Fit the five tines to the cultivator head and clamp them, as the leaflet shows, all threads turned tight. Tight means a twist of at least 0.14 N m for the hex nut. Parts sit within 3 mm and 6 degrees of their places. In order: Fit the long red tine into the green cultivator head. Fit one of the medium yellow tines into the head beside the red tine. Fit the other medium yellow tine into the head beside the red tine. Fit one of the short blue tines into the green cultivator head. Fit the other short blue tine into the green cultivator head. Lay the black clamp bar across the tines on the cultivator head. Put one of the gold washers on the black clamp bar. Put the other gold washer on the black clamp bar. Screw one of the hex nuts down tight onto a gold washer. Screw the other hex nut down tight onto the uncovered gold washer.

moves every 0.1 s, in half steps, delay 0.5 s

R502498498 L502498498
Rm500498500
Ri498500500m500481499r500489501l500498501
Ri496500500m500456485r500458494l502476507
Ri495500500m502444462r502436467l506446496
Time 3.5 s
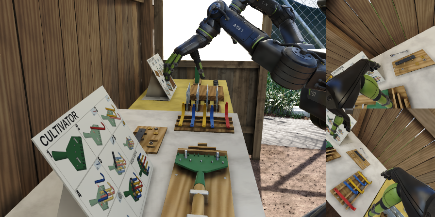C517 R563525579500600500400500491096t515488623i521606624m504606625r487607622l472604602e645500626 L519548493501600501599499510096t515512623i521394624m504394625r487393622l472396602e584533440

Rm502458456r503448447l507438468
Ri498500500m502481468r502475456l504461454
Rl502488462
Rm500499493
Rt500501500i499499500m500500495r500501495l501501494
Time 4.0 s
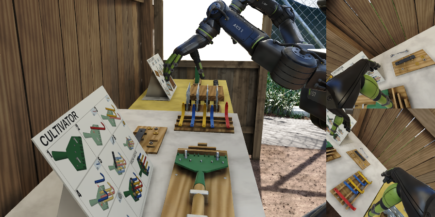C517 R563525579500600500400500491081t515488623i518606624m504562610r488564615l474578609e645500626 L519548493501600500599499510096t515512623i521394624m504394625r487393622l472396602e584533440

R504496498t500511501i499489501 L511498485
R504494498t500514501l500500499 L524498469
R504490496t500515501i500485501 L541498446e518494433
R504490496t500513500i500487500 L554498427e529494412
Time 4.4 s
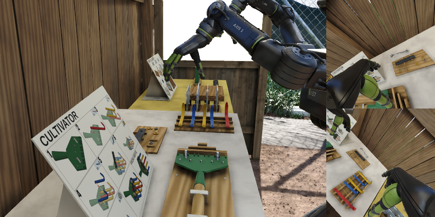C517 R563525579500600500400500491072t515488623i516605624m506543578r490539571l479539562e645500626 L519548493501600500599499510096t515512623i521394624m504394625r487393622l472396602e584533440

R504492498t499513500i500487500 L561496416
R502492498t500513500i500488500 L565498412
R500492500t500512500i500488500 L567498412
R502492500t500510500i500488500 L567498410e557506411
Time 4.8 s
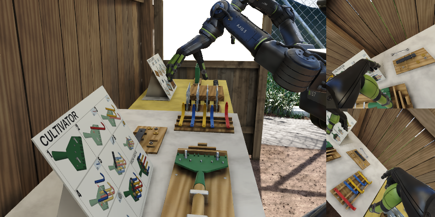C517 R563525579500600500400500491052t515501624i515593625m506544574r490540567l479539560e645500626 L523548487501600500599499510096t515512623i521394624m504394625r487393622l472396602e586533432

R502492498t500509500i500488500 L565498410e569492412
R504492498t500509500i500495500 L567498408
R504492498t500503500i500495500 L567498408
R502492498t500503500i500498500 L565498410
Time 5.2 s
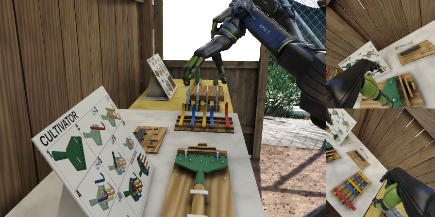C517 R563523579500600500400500491029t515516624i515577625m506544574r490540567l479539560e645500625 L537548469500600500599500510096t515512623i521394624m504394625r487393622l472396602e594536413

R502492498t500502499i500495499r500500499 L565498412
R502492500t501509498i501490498m500500498r500500497l500500498 L567498412
R502492500t500502499i500497499m501500500r500500499l501500500 L565498414
R502492500t501505499i501495499m500500499r500500499l500500499 L559498418
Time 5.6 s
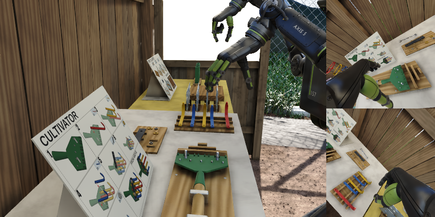C517 R563522579500600500400500491014t515526624i515567625m506543574r490540567l479539560e645499625 L551548449500600501599500510096t515512623i521394624m504394625r487393622l472396602e610537395

R500492500t499497501i499506501m500500501r500500501l500500501 L550498431
R500494500r500500501 L539498448
R500496502m500500501 L524498469
hold
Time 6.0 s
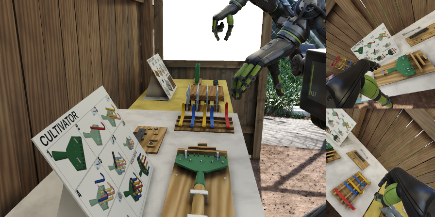C517 R563521579500600500400500491006t515531623i516560624m506543573r490540565l478539559e645499625 L563548433500600501599500510096t515512623i521394624m504394625r487393622l472396602e624540385

hold
hold
hold
hold
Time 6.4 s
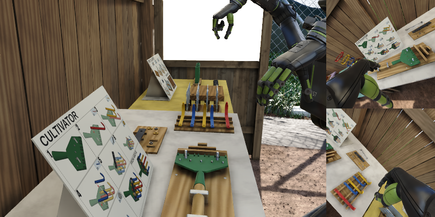C517 R564520579500600500400500491010t515529624i515565625m506543574r490540566l478539559e645498624 L574548418500600501599500510096t515512623i521394624m504394625r487393622l472396602e642543377

L500498500
hold
hold
L500498500 B500501500
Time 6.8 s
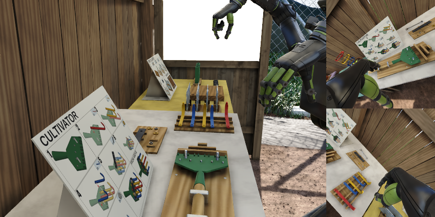C517 R563520579500600500400500491011t515529624i515565625m506543574r490540566l478539559e645498624 L574548418501600500599499510096t515512623i521394624m504394625r487393622l472396602e642543377

B502506497
B506515493
B510525488
B514535483
B517544479
B520551476
L498500498 B522555474
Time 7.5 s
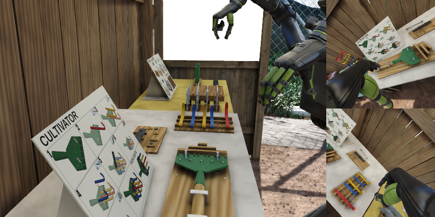C517 R564520579500600500400500491011t515529624i515565625m506543574r490540566l478539559e645498623 L573547418501600500600499510096t515512623i521394624m504394625r487393622l472396602e641543377

B523558472
B524560471
B524560471
B523559472
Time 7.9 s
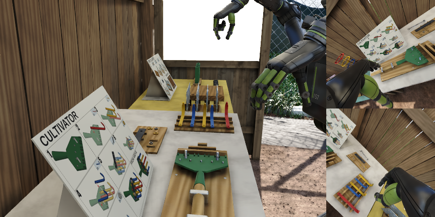C517 R563520567500600500400500497011t515529624i515565625m506543574r490540566l478539559e646498603 L563547406500600500600500504096t515512623i521394624m504394625r487393622l472396602e627543358

B522556474
B520551476
B518544479
B514536483
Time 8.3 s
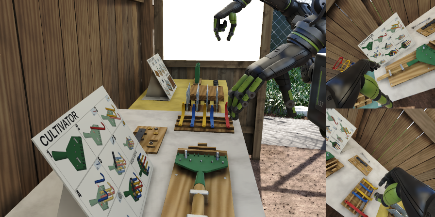C517 R560520551500600500400500505011t515529624i515565625m506543574r490540566l478539559e647498585 L549547391501600500600499497096t515512623i521394624m504394625r487393622l472396602e610543341

B510527487
B506517491
B503507496
hold
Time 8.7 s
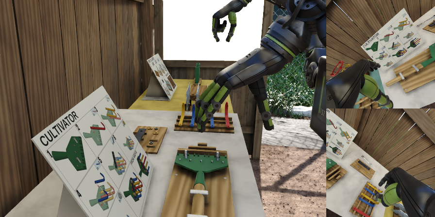C517 R555519532500600501401500513011t515529624i515565625m506543574r490540566l478539559e645498557 L529548373501600501599499488096t515512623i521394624m504394625r487393622l472396602e585543317

hold
hold
hold
hold
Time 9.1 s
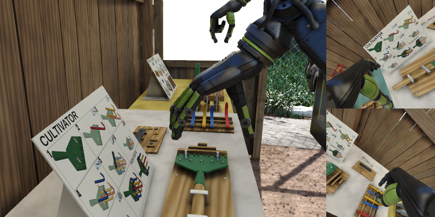C517 R553520526500600500401500517011t515529624i515565625m506543574r490540566l478539559e644498549 L522548367501600500599499485096t515512623i521394624m504394625r487393622l472396602e577543311

hold
hold
hold
E493501
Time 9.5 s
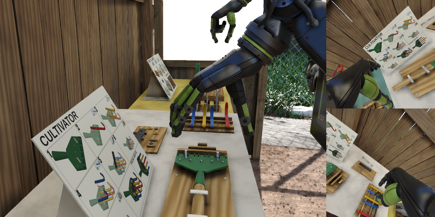C517 R553520527500600500401500517011t515529624i515565625m506543574r490540566l478539559e644498549 L522547368501600500599499484096t515512623i521394624m504394625r487393622l472396602e577543311

E471505
E443509
E423512
E424512
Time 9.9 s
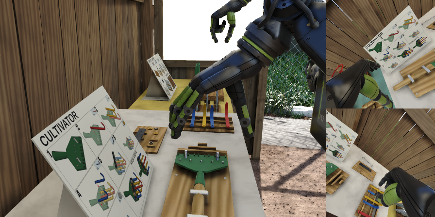C517 R553520526500600500401500517011t515529624i515565625m506543574r490540566l478539559e643498549 L522547368501600500599499485096t515512623i521394624m504394625r487393622l472396602e577543311

E446508
hold
hold
hold
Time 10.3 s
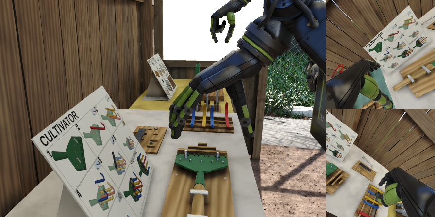C517 R553520526500600500401500517011t515529624i515565625m506543574r490540566l478539559e643498549 L522547368501600500599499485096t515512623i521394624m504394625r487393622l472396602e577543311

hold
hold
hold
hold
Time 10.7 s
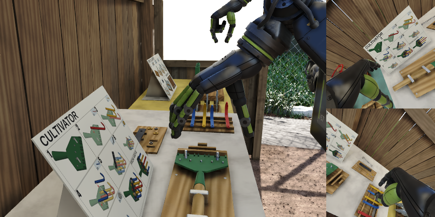C517 R553520526500600500401500517011t515529624i515565625m506543574r490540566l478539559e643498549 L522547368501600500599499484096t515512623i521394624m504394625r487393622l472396602e577543311

R500500497497500500500
R501500494491502502500
R498500488483506504500e507504502
R497500481473510505500e513502500
R497500474463514505500e514506501
R496496470453518506500e518512506
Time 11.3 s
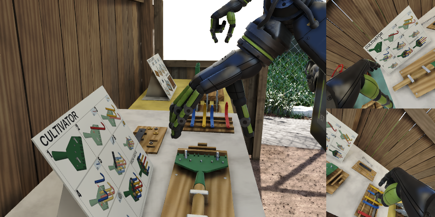C517 R553520526500600500401500517011t515529624i515565625m506543574r490540566l478539559e643498549 L522547368501600500599499484096t515512623i521394624m504394625r487393622l472396602e577543311

R495492465443522506500e519514507
R493484464431526505500e523516509
R492474465420530504500e525520508
R490462469410532502500e526524509
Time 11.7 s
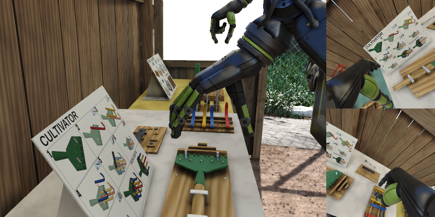C517 R552520521496598480403501524011t515529624i515565625m506543574r490540566l478539559e646499549 L522547368501600500599499484096t515512623i521394624m504394625r487393622l472396602e577543311

R488452479399536498500e526526510
R485442494391538494500e527528511
R482436513382540489500e526532512
R480434535372540484500e526534512
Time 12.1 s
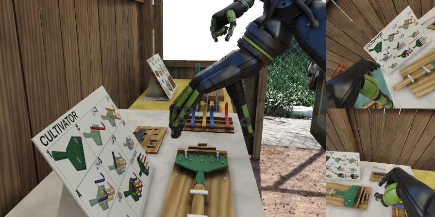C517 R551517513486581443408510537011t515529624i515565625m506543574r490540566l478539559e649501550 L522547368501600500599499484096t515512623i521394624m504394625r487393622l472396602e577543311

R480440561364538478500e523536512
R479454585359536474500e523538512
R479476606353534474500e520540512
R479506619351532471500e517540512
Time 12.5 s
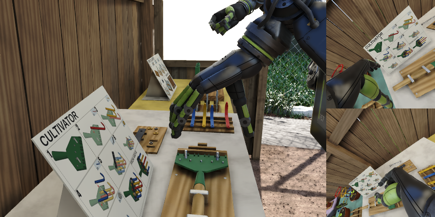C517 R547504508465520409420544540011t515529624i515565625m506543574r490540566l478539559e655507552 L522547368501600500599499484096t515512623i521394624m504394625r487393622l472396602e577543311

R481538628345530467500
R484570625345530467500
R491600614351532468500
R500626597355534467500
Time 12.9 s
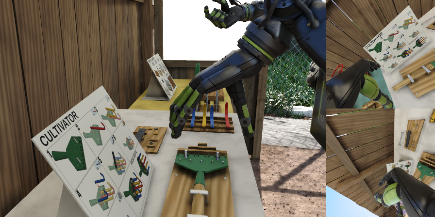C517 R541489524438445444436577494011t515529624i515565625m506543574r490540566l478539559e660515555 L522547368501600500599499484096t515512623i521394624m504394625r487393622l472396602e577543311

R509646573360534466500
R518656547367536465500e505526506
R529660520377538465500e505528506
R539660496386540463500e502528506
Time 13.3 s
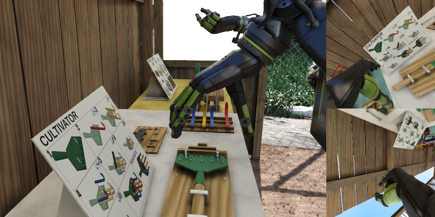C517 R537501555421448533442544431011t515529624i515565625m506543574r490540566l478539559e663523557 L522547368501600500599499484096t515512623i521394624m504394625r487393622l472396602e577543311

R548650483397542461500e501524504
R556630480414542459500e503518503
R558602485438542463500e504514502
R555580494459540469500e501514502
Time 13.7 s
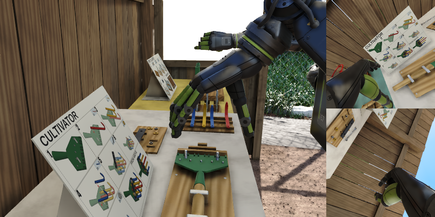C517 R542541570436536568424480439011t515529624i515565625m506543574r490540566l478539559e665531559 L522547368501600500599499484096t515512623i521394624m504394625r487393622l472396602e577543311

R549558506477536475500e503510500
R543540514488530479500e503508500
R537530513493526482500e501510502
R527522511495520488500e501510502
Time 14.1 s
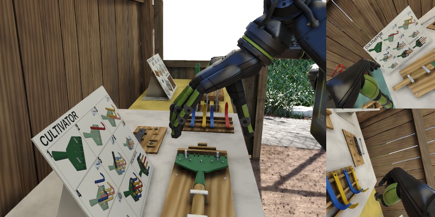C517 R555572566472587542404477482011t515529624i515565625m506543574r490540566l478539559e666535560 L522547368501600500599499484096t515512623i521394624m504394625r487393622l472396602e577543311

R519514510499514493500
R511506507501508494500
R504502502500504497500
R500498500
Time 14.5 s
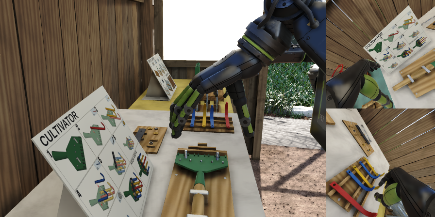C517 R565583568495594533401492508011t515529624i515565625m506543574r490540566l478539559e667538560 L522547368501600500599499484096t515512623i521394624m504394625r487393622l472396602e577543311

R500498500
hold
R500500500
R504516499
